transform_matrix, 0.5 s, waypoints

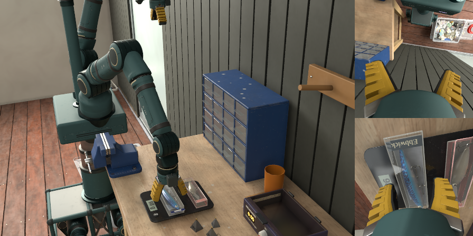R 202 -719 42, 0 0 -100, 100 0 0, 67. L 387 -72 490, 0 0 -100, 0 100 0, 87. Camera -93 -1749 823, 28 86 -42, 94 -33 -4
right matrix: 0.000 1.000 -0.002 0.202 1.000 0.000 0.003 -0.719 0.003 -0.002 -1.000 0.042; gripper: 0.067
left matrix: -1.000 0.000 0.000 0.387 0.000 1.000 0.000 -0.072 0.000 0.000 -1.000 0.490; gripper: 0.087

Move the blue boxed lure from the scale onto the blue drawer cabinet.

right matrix: 0.000 1.000 -0.002 0.202 1.000 0.000 0.000 -0.719 0.001 -0.002 -1.000 0.035; gripper: 0.027
